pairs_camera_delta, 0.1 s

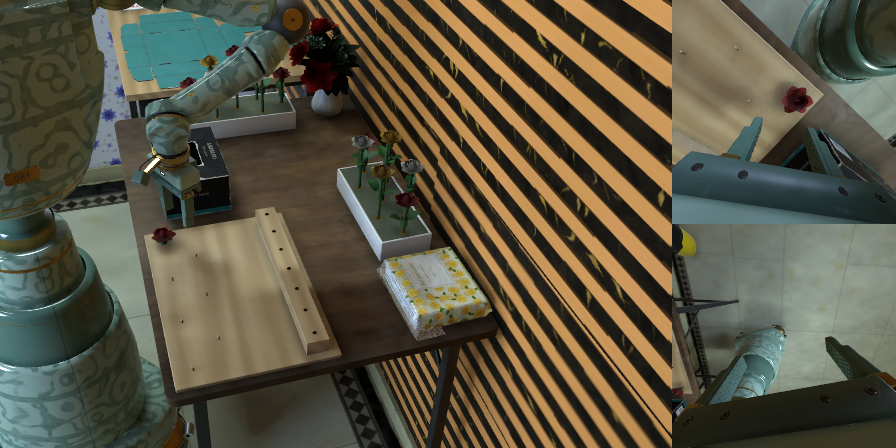R -660 108 1040, -4 78 62, -83 32 -45, 110. L -314 -23 1556, -4 77 63, -70 -47 54, 58. Base. Camera 1040, 4 -78 -62

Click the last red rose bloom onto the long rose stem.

R: position x=+0 y=+0 z=+0 | L: position x=-30 y=+13 z=-4 rotation rx=+0.2 ry=-3.5 rz=-2.8 | base forward=+0 left=+0 turn_left=+0.0
